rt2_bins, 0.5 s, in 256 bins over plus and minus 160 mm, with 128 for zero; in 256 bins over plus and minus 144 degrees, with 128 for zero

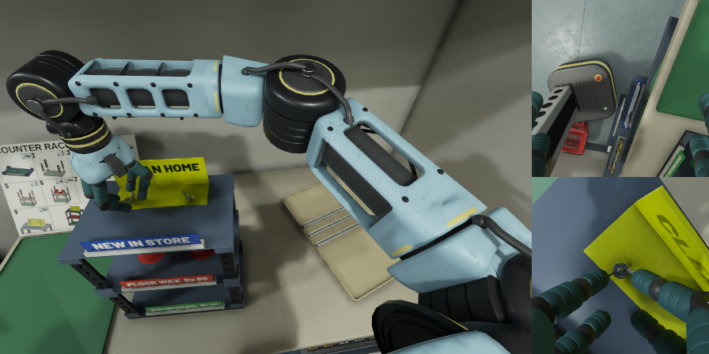R 526 18 1223, 6 -2 -100, 38 -93 5, 16, tips 19 -16 132, 19 16 131, -19 16 131, -19 -16 131. L 332 402 1121, -1 -9 -100, 99 -17 0, 112, tips 19 66 131, 19 -66 131, -19 -66 131, -19 66 131. Base. Head -32 44. Camera 123 -41 1576, 61 -38 -70, -53 -85 0

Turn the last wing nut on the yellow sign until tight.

0 131 125 114 124 126 144 219 128 128 128 128 128 128 128 128 128 128 128 128 128 128 128 128 128 128 0 128 128 128 128 128 128 128 128 128 128 128 128 128 128 128 128 128
